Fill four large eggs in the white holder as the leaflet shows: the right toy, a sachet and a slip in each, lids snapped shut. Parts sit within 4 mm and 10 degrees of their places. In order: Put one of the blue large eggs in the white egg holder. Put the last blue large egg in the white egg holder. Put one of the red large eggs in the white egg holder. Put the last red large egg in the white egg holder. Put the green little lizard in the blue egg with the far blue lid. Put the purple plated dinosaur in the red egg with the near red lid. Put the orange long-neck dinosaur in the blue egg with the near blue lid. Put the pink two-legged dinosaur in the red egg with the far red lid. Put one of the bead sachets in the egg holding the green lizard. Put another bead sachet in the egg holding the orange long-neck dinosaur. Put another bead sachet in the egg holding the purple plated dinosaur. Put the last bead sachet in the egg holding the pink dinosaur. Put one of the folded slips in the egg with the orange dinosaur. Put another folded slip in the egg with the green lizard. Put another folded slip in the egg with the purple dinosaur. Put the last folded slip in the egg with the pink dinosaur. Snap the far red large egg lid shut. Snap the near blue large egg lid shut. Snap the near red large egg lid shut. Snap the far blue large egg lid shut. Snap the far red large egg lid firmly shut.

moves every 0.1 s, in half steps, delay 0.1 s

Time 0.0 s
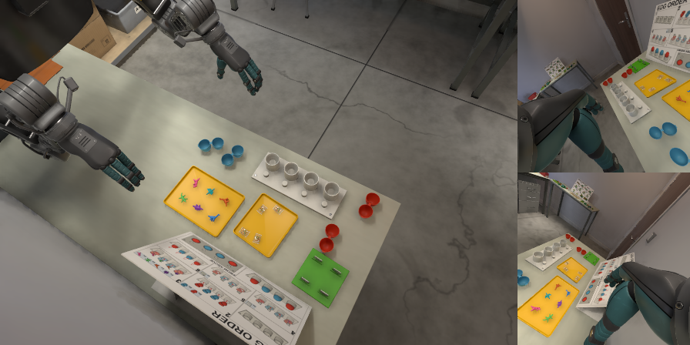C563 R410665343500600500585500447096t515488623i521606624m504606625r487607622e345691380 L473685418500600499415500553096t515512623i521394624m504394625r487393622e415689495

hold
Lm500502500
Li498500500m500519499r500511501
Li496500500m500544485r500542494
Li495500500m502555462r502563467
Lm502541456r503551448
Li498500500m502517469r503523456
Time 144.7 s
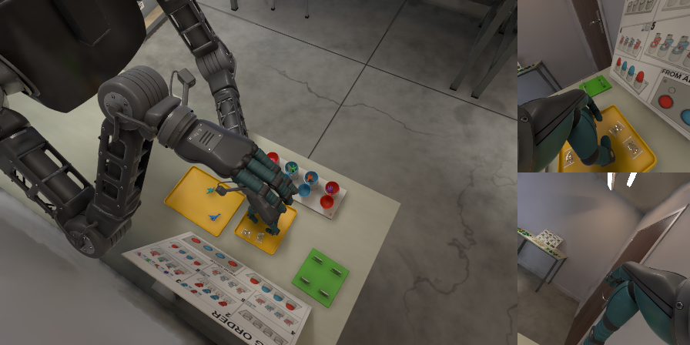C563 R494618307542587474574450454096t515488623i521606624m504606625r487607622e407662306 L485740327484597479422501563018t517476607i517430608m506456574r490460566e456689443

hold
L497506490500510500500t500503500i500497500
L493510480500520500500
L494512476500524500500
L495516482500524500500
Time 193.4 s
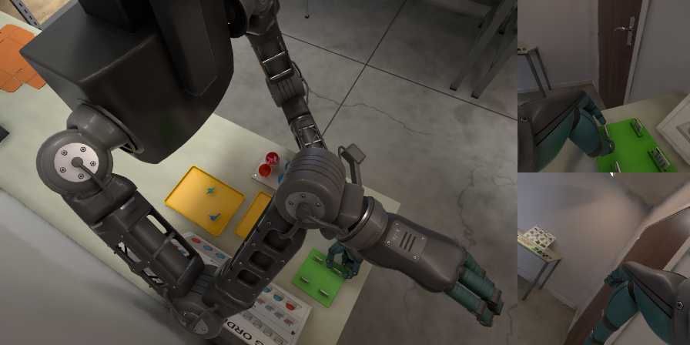C563 R553618270542587474574450454096t515488623i521606624m504606625r487607622e466662270 L538741296468583454419501558020t515478624i515429625m507457575r490460566e508692420

hold
Lt500489500i500510500
Lt500496500i500502500m500500499r500500499
Lt500496500i500502500r500501500
Lt500496500i500504500r500500501
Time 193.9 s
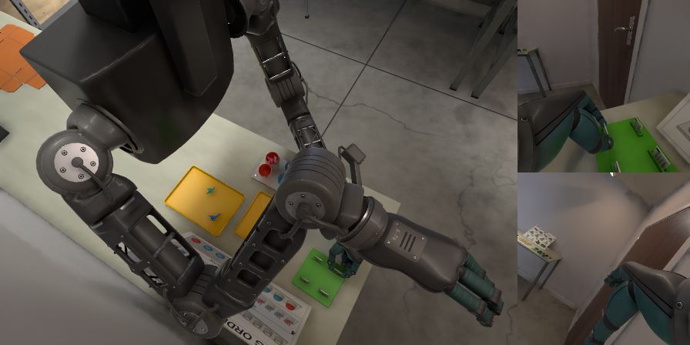C563 R553618270542587474574450454096t515488623i521606624m504606625r487607622e466662270 L538741296468583454419501558012t515472625i515434625m507456574r490460566e508692420

Li500504500r500500501
Lt500495500i500505500
Lt500497499i500502499r500500499
Lm500500498r500500497
hold
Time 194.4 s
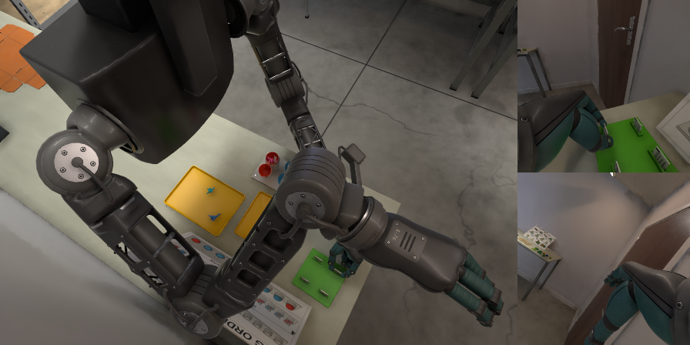C563 R553618270542587474574450454096t515488623i521606624m504606625r487607622e466662270 L538741296468583454419501558010t515470625i515435626m507457574r490460566e508692420

Lm500500497
hold
Lr500499499
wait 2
L500496500
L500492500
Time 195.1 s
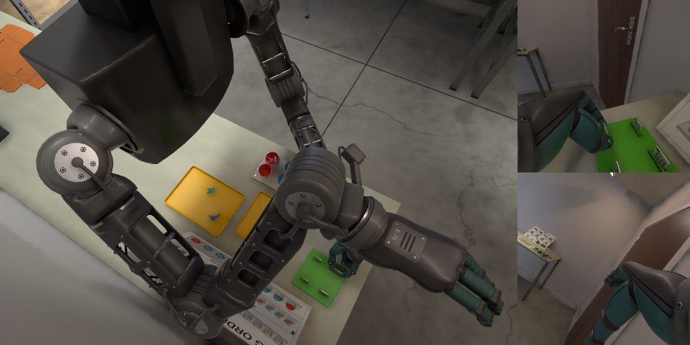C563 R553618270542587474574450454096t515488623i521606624m504606625r487607622e466662270 L538741296468583454419501558010t515470625i515435625m507456571r490459563e508692420

L502486500e516496505
L500478502502502498500
L500466504506504496500
L495458518513506491500
L490454535521510485500
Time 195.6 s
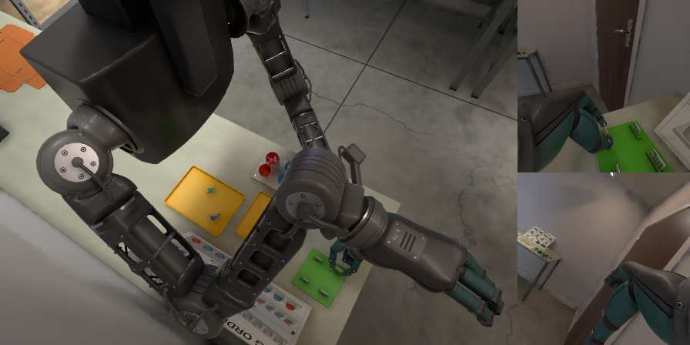C563 R553618270542587474574450454096t515488623i521606624m504606625r487607622e466662270 L538735297469585457420501559010t515470624i515435625m507456571r490459563e510692421

L484456557527514478500
L479460573534520472500
L475468581538522466500
L475476581540522463500
L475482581539522460500
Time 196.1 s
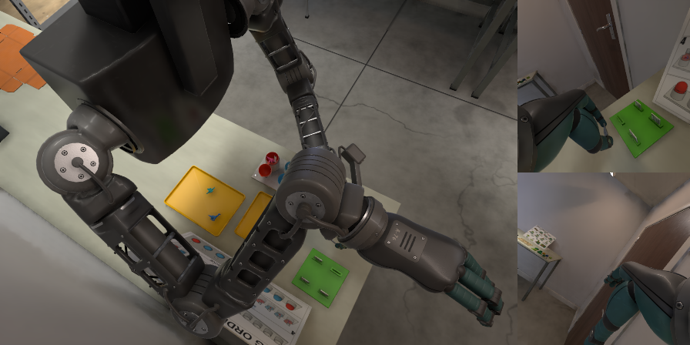C563 R553618270542587474574450454096t515488623i521606624m504606625r487607622e466662270 L534725315488598486430501571010t515470624i515435625m507456571r490459563e515690429

L475488581537522458500e524486534
L475492583537522456500
L475494583535524456500
L473496584533524454500
L472498590531522452500
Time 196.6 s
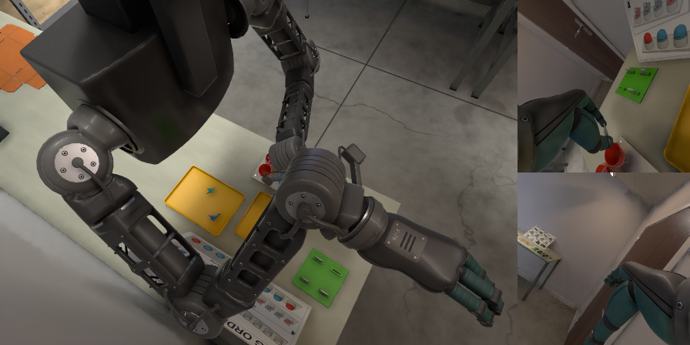C563 R553618270542587474574450454096t515488623i521606624m504606625r487607622e466662270 L528722338528595516446501584010t515470624i515435625m507456571r490459563e520686439

L472502592527520456500
L474508589523518459500
L477516577516516467500
L482524557512512475500
L490528533507506484500
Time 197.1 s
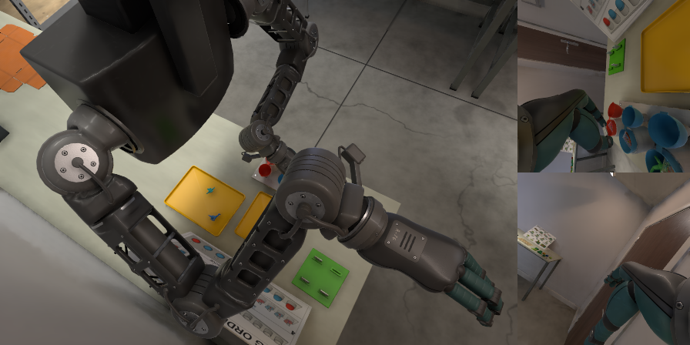C563 R553618270542587474574450454096t515488623i521606624m504606625r487607622e466662270 L523723360563574525462501592010t515470624i515435625m507456571r490459563e519681454

L497528512
L500522502502500498500e502500496
L502516500
L500508500t500499500i500501500
L500504500t501500500i500501500
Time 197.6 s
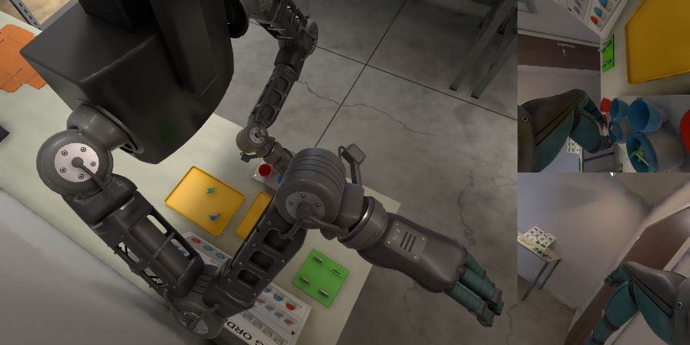C563 R553618270542587474574450454096t515488623i521606624m504606625r487607622e466662270 L522729363567569526463501593010t515470624i515435625m507456571r490459563e519680456

Lt500502500i500498500
Lt500504500i500496500
hold
Lt500504500i500498500m500500501r500500501
Lt500502500m500500502r500501502
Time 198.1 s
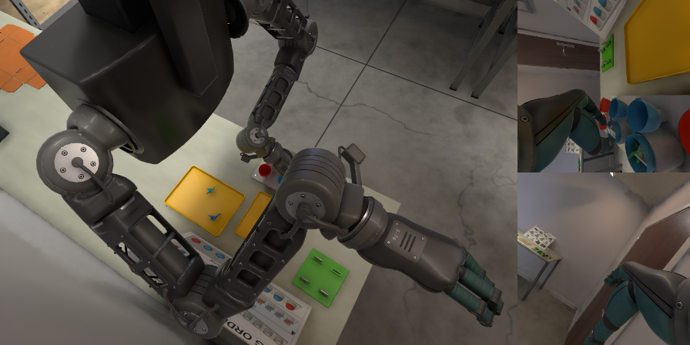C563 R553618270542587474574450454096t515488623i521606624m504606625r487607622e466662270 L522729363567570526463500593016t515474625i515431625m507456571r490459563e519680456

Lr500501502
Lm499500502r500500502
Lm499500502r500500501
Lr500500501
Lm500500501
hold
L500496500
L500486500
L500474496498500504500t500502500i500498500
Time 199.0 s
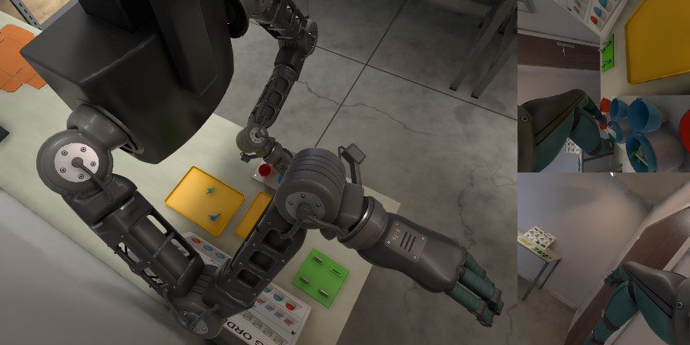C563 R553618270542587474574450454096t515488623i521606624m504606625r487607622e466662270 L522729363567570526463500593017t515476625i515431625m506457574r490460566e519680456

L501460490495496508500
L500458468493492518500
L496466436488488529500
L496480412482482537500
L496494404477480543500e487532429
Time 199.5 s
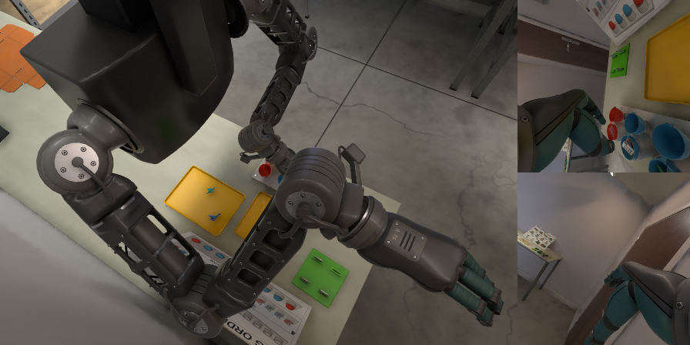C563 R553618270542587474574450454096t515488623i521606624m504606625r487607622e466662270 L522721356556579525458501591020t515477625i515429625m506457574r490460566e519682451

L498504406473478546500e486526437
L500512412471478546500e481520449
L497516416469478544500
L497518420467478544500
L497522422463478542500
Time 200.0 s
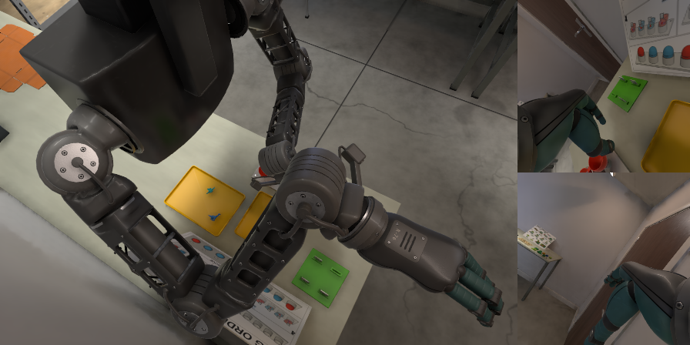C563 R553618270542587474574450454096t515488623i521606624m504606625r487607622e466662270 L519723329511599508439500579020t515478625i515429625m506457574r490460566e514689435

L497524420461478540500
L497526418462478538500
L496526414460480537500
L494526413460480534500e470510466
L493528417466482528500
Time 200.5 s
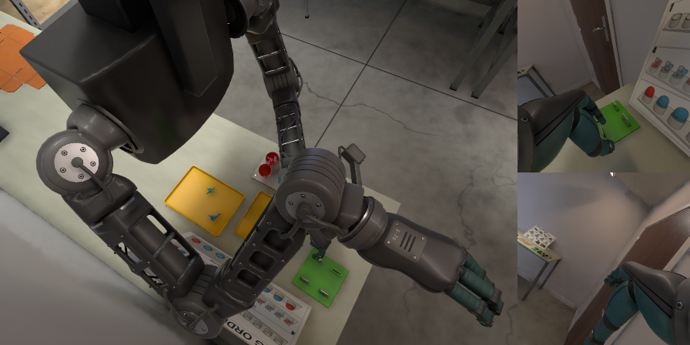C563 R553618270542587474574450454096t515488623i521606624m504606625r487607622e466662270 L517729305477593473425500566020t515478625i515429625m506457574r490460566e505693427

L494524430473486520500
L495516448481490511500
L498510470490494505500
L499506488
L500502498498500500500
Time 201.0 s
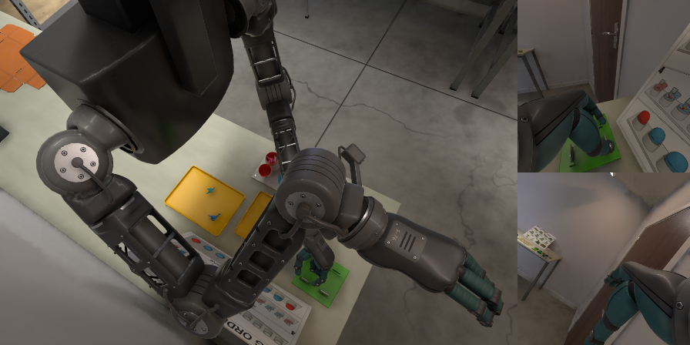C563 R553618270542587474574450454096t515488623i521606624m504606625r487607622e466662270 L516733290468583455419500558020t515478625i515429625m506457574r490460566e500694418

hold
hold
hold
L500510500
L500520502
L498524502
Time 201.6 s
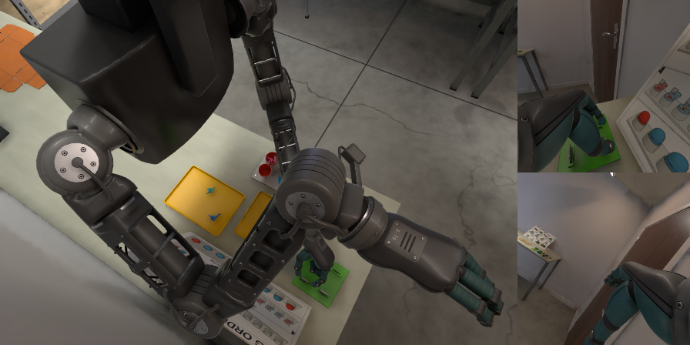C563 R553618270542587474574450454096t515488623i521606624m504606625r487607622e466662270 L516734290468583454419501558020t515478625i515429625m506457574r490460566e499694418

L498522502
L500520500
L502522500
L502518500
L500510500
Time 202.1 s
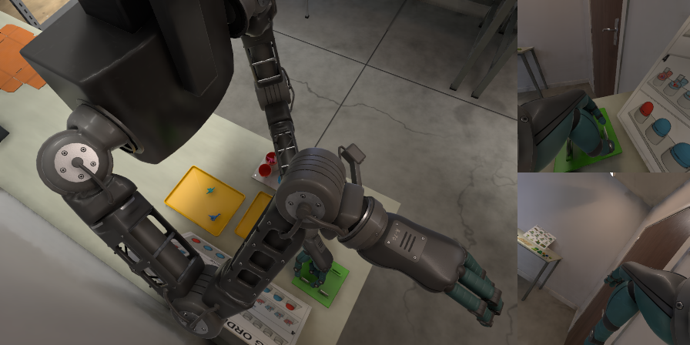C563 R553618270542587474574450454096t515488623i521606624m504606625r487607622e466662270 L515740290468583454419501558020t515478625i515429625m506457574r490460566e498694418

L500504500
hold
Lt500494500i500506500
Li500511500
Lt500494500i500508500
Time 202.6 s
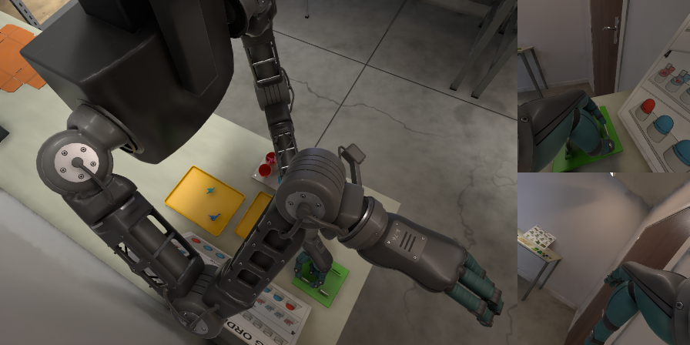C563 R553618270542587474574450454096t515488623i521606624m504606625r487607622e466662270 L515741290468583454419501558016t515475625i515432626m506457574r490460566e498694417

Lt500495500i500506500
Lt500497499i500502499
Li500504499m500500498r500500499
Lr500500498
Lm500500497r500500497
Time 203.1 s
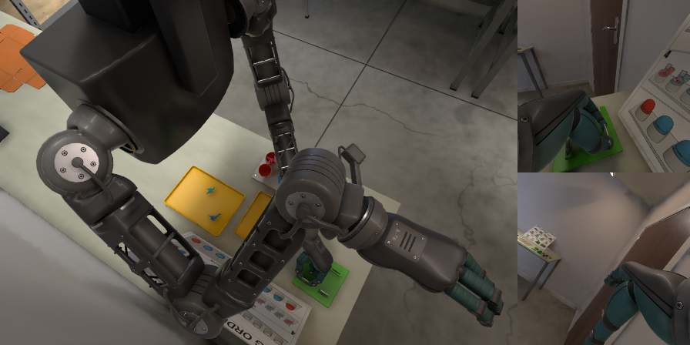C563 R553618270542587474574450454096t515488623i521606624m504606625r487607622e466662270 L516741290468583454419501558011t515472624i515437626m506457573r490460565e498694417

Li500502499
hold
hold
L500498500
L500496500
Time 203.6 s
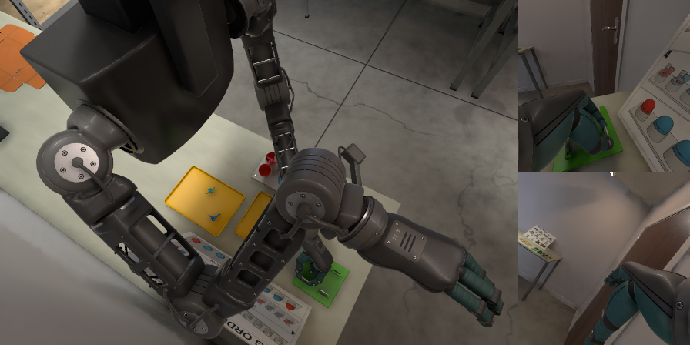C563 R553618270542587474574450454096t515488623i521606624m504606625r487607622e466662270 L516741290468583454419501558011t515472624i515437625m506456571r490460563e498694417

L500490500
L500482500
L500472504504502496500
L497464512508504495500
L496458530513506489500e519498519
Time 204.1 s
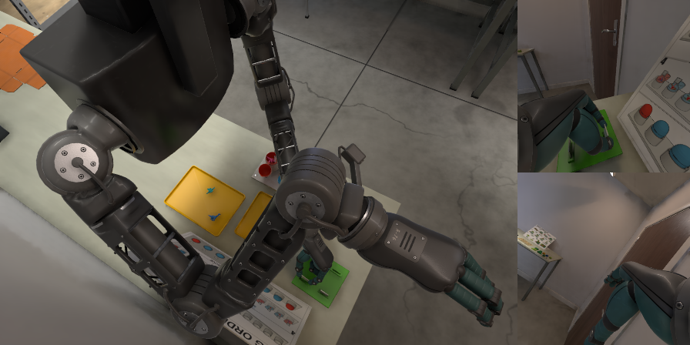C563 R553618270542587474574450454096t515488623i521606624m504606625r487607622e466662270 L516736291469584456419501559011t515472624i515437625m506456571r490460563e499694418

L493456552519510485500
L491458576529516478500
L486464591536520470500
L486470601538522462500
L483478607541524459500
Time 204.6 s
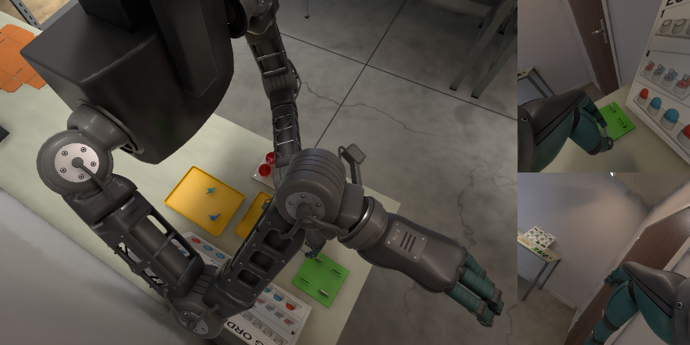C563 R553618270542587474574450454096t515488623i521606624m504606625r487607622e466662270 L514726310484597480427502569011t515472624i515437625m506456571r490460563e504693426

L483484605543524457500
L483488603541524455500
L483492603537524452500
L483496609535524452500e523480552
L481500615533524450500e522474560
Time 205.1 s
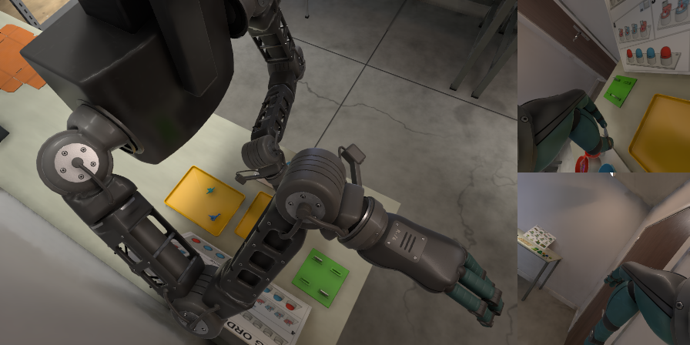C563 R553618270542587474574450454096t515488623i521606624m504606625r487607622e466662270 L511722336520597511443502582011t515472624i515437625m506456571r490460563e509690439

L482502617531524450500e516470565
L483506609525520455500e510470567
L486512595518516463500e508470559
L489520571514510473500
L495526550509506483500
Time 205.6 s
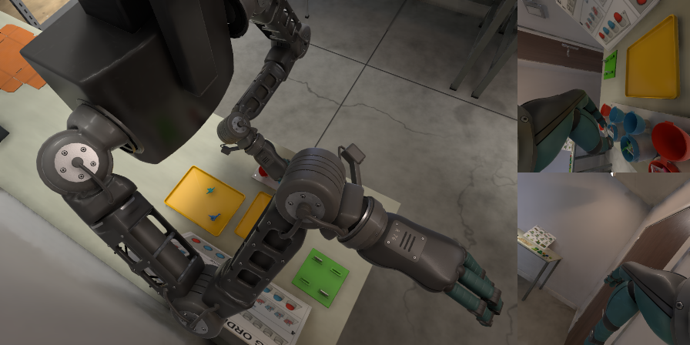C563 R553618270542587474574450454096t515488623i521606624m504606625r487607622e466662270 L508723367562574525461502592011t515472624i515437625m506456571r490460563e514682456

L496528524505504492500
L499526508
L500518500
L500512498
Lt500499500i500501500
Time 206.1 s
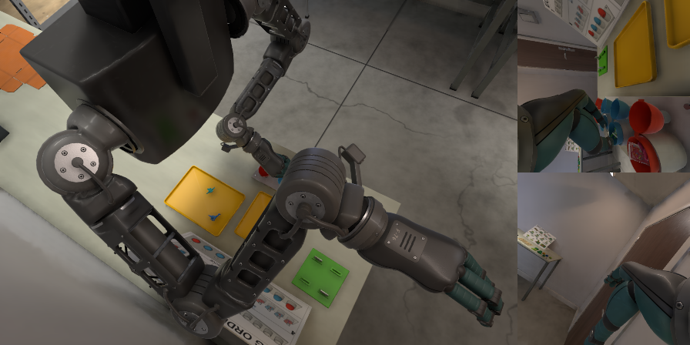C563 R553618270542587474574450454096t515488623i521606624m504606625r487607622e466662270 L507728372567570525463501593011t515472624i515437625m506456571r490460563e513680460

L500502500t500501500i500499500
Lt500503500i500497500
Lt500504500i500496500
hold
Lt500501500i500496500m500500502r500500501
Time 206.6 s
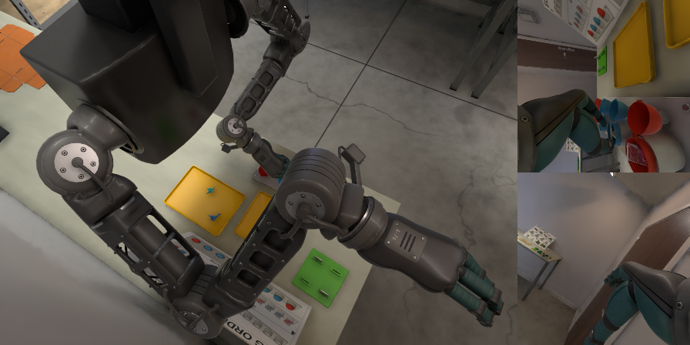C563 R553618270542587474574450454096t515488623i521606624m504606625r487607622e466662270 L507729372566570525463501593016t515476624i515434625m506457571r490460563e513680460

Lr500500502
Lm500500502r500500503
Lm500500502
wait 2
L500490500
L500480498t500502500i499498500
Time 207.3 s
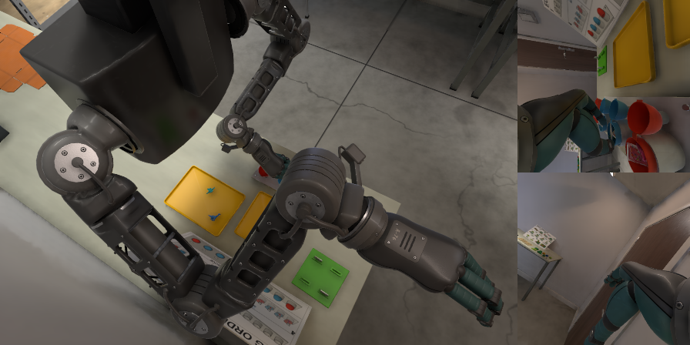C563 R553618270542587474574450454096t515488623i521606624m504606625r487607622e466662270 L507729372566570525463501593018t515476624i515431625m506457574r490460566e513680460

L503466492498498504500
L505458478495496510500
L513462449493492518500
L521474419488486527500e504528442
L529488392482482537500
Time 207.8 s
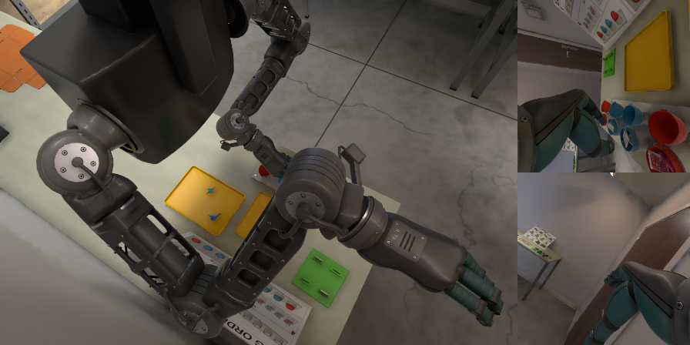C563 R553618270542587474574450454096t515488623i521606624m504606625r487607622e466662270 L508722369562574525461501592020t515478624i515429625m506457574r490460566e513682458

L534498380475480545500
L534508378471478550500
L534514382467476552500
L533518386465476550500
L533522388461476548500e491512447
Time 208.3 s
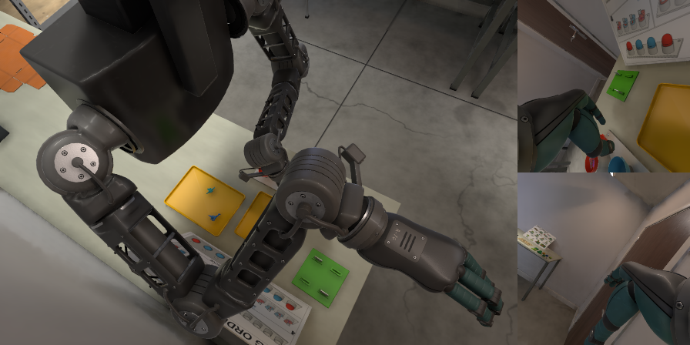C563 R553618270542587474574450454096t515488623i521606624m504606625r487607622e466662270 L516722336521597514443500582021t515478624i515429625m506457574r490460566e512689438

L533526388459476545500e489510449
L533526388457476543500e485510449
L531528384457476539500e482508443
L531530384458476535500
L527528395464480528500
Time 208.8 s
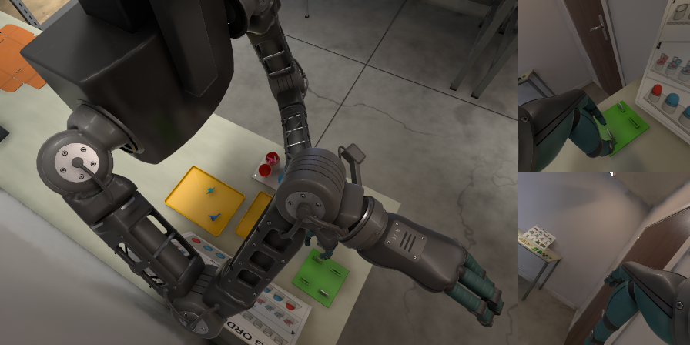C563 R553618270542587474574450454096t515488623i521606624m504606625r487607622e466662270 L523728304481596479427500568021t515478624i515429625m506457574r490460566e509692422

L521524415471486520500
L516518439481490513500
L511514459488494507500
L505508478
hold
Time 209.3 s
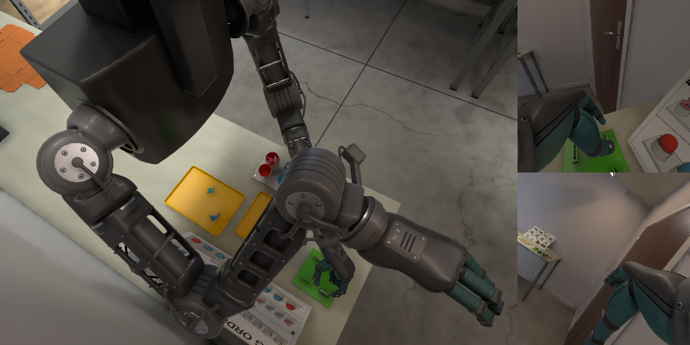C563 R553618270542587474574450454096t515488623i521606624m504606625r487607622e466662270 L528733282468584455419501559021t515478624i515429625m506457574r490460566e506692409

hold
hold
hold
hold
L500510500
L500520500500500502500
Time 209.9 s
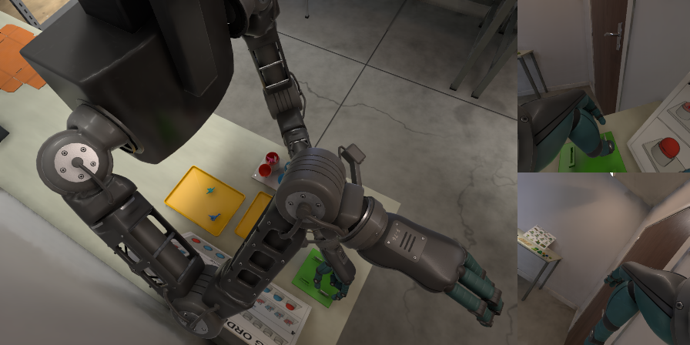C563 R553618270542587474574450454096t515488623i521606624m504606625r487607622e466662270 L528733282468583454419501559021t515478624i515429625m506457574r490460566e506692408

L498524500
L500522500
L500522500
L500520500
L500516500
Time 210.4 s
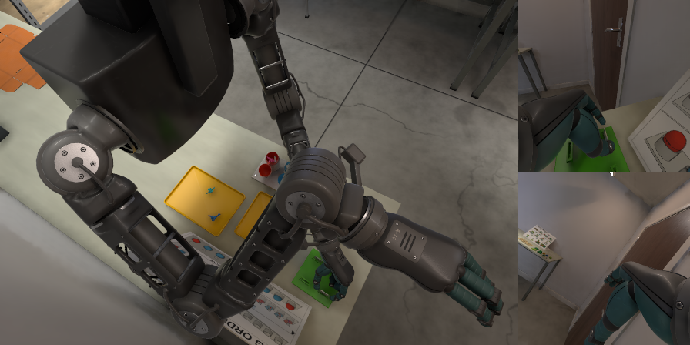C563 R553618270542587474574450454096t515488623i521606624m504606625r487607622e466662270 L528739281468583454419500559021t515478624i515429625m506457574r490460566e505692407

L500510500
L500506500
hold
hold
Lt500493500i500506500
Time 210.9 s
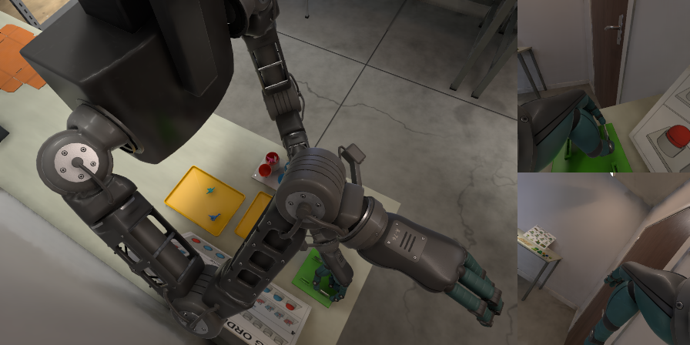C563 R553618270542587474574450454096t515488623i521606624m504606625r487607622e466662270 L528741281468583455419500559021t515478624i515429625m506457574r490460566e505692407

Lt500497500i500502500
Lt501496499i501503499m500500498r500500499
Lt500495500i500505500m500499500r500500501
Lt500496500i500504500m500500501r500500501
Lm500500501
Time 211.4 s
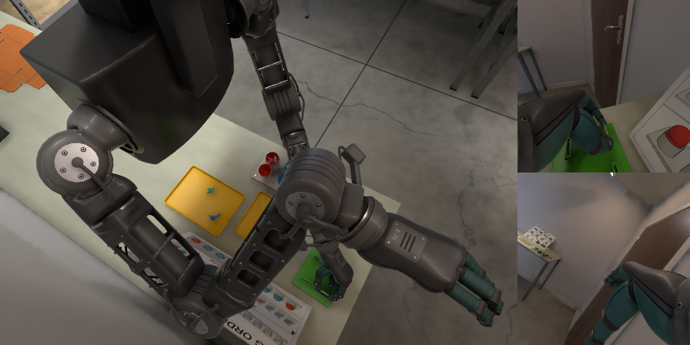C563 R553618270542587474574450454096t515488623i521606624m504606625r487607622e466662270 L528741281468583454419500559012t515472624i515434625m506456574r490460566e505692407

Lt500501500
Lt500498499i500503499m500500498r500500498
Lm500500497r500500497
Lt500497499
Lm500500498r500500498
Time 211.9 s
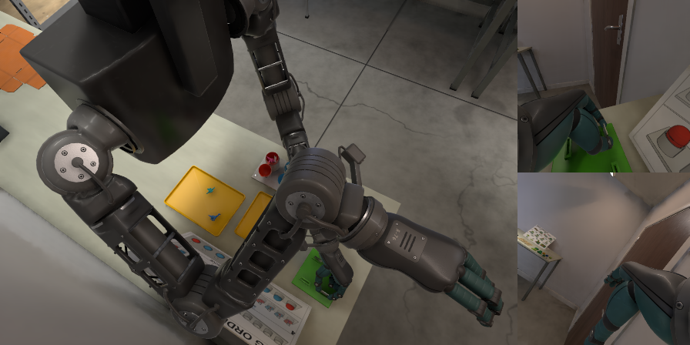C563 R553618270542587474574450454096t515488623i521606624m504606625r487607622e466662270 L528741281468583454419501559010t515471624i515436625m506456572r490460564e505692407

hold
hold
L500498500
L500494500
L500488500
L500482502
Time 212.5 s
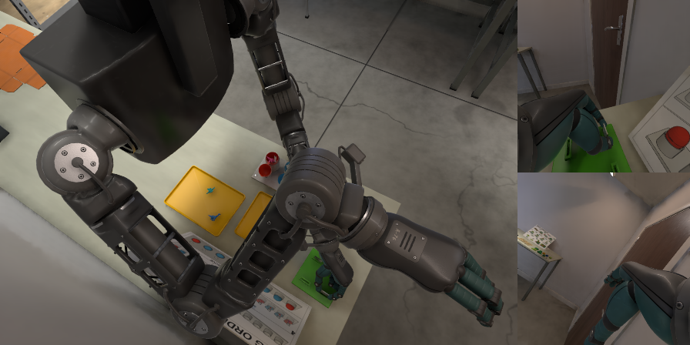C563 R553618270542587474574450454096t515488623i521606624m504606625r487607622e466662270 L528740281468583454419501559010t515471624i515436625m507456571r490460563e505692407

L500474504504500496500
L501464510508504493500e516498507
L502456528515508489500
L507452549523512483500
L508456569530516476500
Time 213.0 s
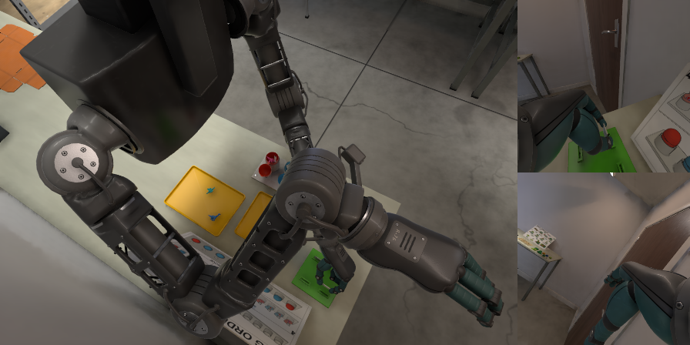C563 R553618270542587474574450454096t515488623i521606624m504606625r487607622e466662270 L528732286472588462421501561010t515471624i515436625m507456571r490460563e507692409

L509464581536520468500
L508472589540522463500
L508478591541524461500
L506484589539524458500
L506490587537522456500
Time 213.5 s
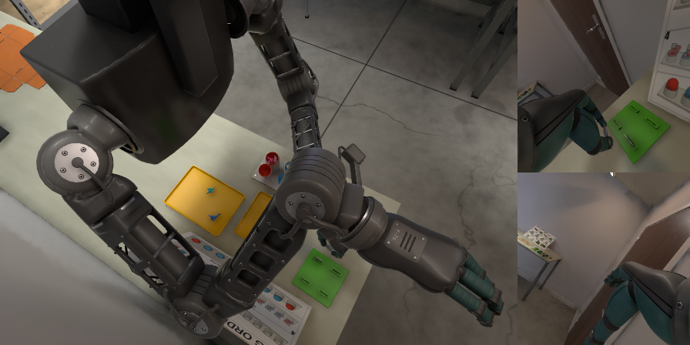C563 R553618270542587474574450454096t515488623i521606624m504606625r487607622e466662270 L531724310499600497434502575010t515471624i515436625m507456571r490460563e516690420

L504492588537522456500e533482544
L504496590535524454500e533480550
L508498595531524452500e528478560
L508500599529522452500e522476568
L506504599525520457500e518474569
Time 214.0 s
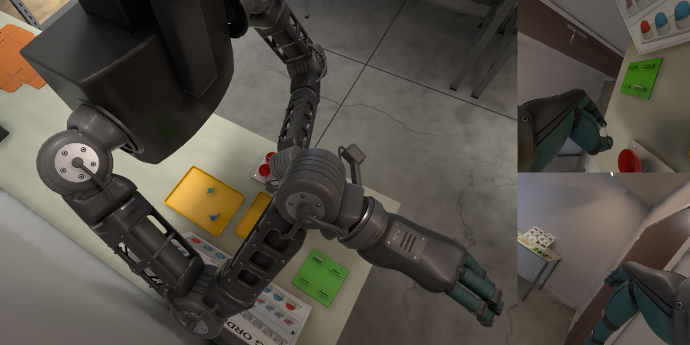C563 R553618270542587474574450454096t515488623i521606624m504606625r487607622e466662270 L535722335542588521452502588010t515471624i515436625m507456571r490460563e524685433

L506512589520516463500e514474567
L506520570514512471500
L503528546509508481500
L501530522505504490500
L502526506
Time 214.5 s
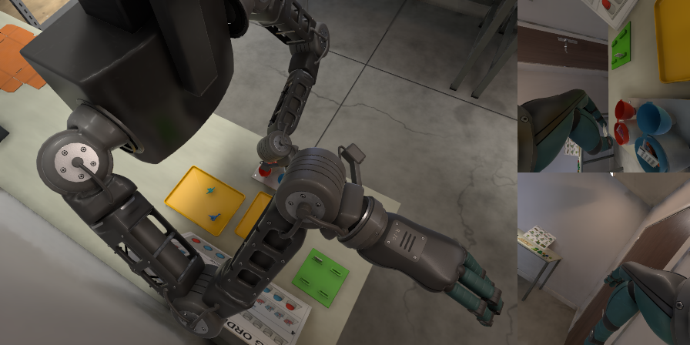C563 R553618270542587474574450454096t515488623i521606624m504606625r487607622e466662270 L536725353566571526463501593010t515471624i515436625m507456571r490460563e527679449

L500518500
L500512500i500501500
Lt500499500
Lt500501500i500499500
L500500500t500503500i500497500
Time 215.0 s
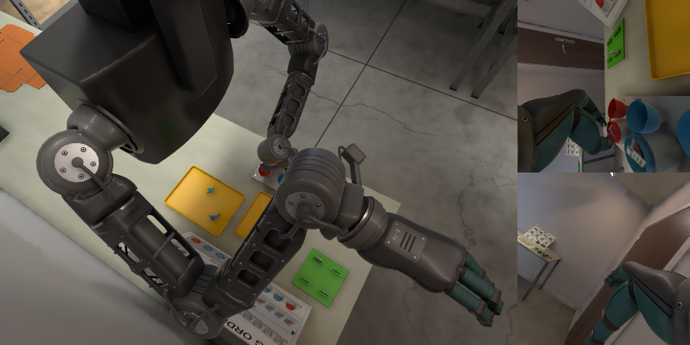C563 R553618270542587474574450454096t515488623i521606624m504606625r487607622e466662270 L537730354567570526463501593010t515471624i515435625m507456571r490460563e526679449

Lt500503500
hold
Li500498500m500500502r500500502
Lt500501500
Lt500501500m500500502r500500502
Lm500500502
Lr500500501
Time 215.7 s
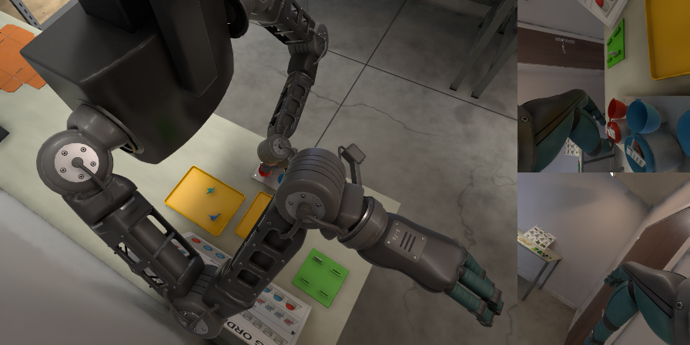C563 R553618270542587474574450454096t515488623i521606624m504606625r487607622e466662270 L537730354567570526463501593016t515474624i515431625m507456573r490460565e526679449

L500498500
L500490500
L500482498t500503500i500498500
L499472490497496508500
L497466480493492516500
L495472460488488527500
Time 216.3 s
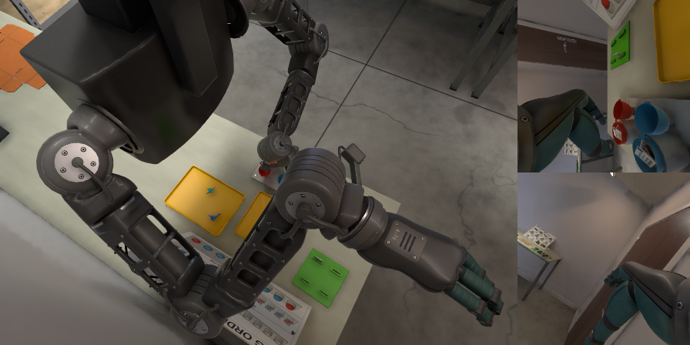C563 R553618270542587474574450454096t515488623i521606624m504606625r487607622e466662270 L536726353565571526462501593019t515477624i515430625m507456574r490460566e526679449

L491486445484484535500
L492498437479482541500e495516460
L492504439475480543500e494514466
L494508443473480544500
L493512447471480542500
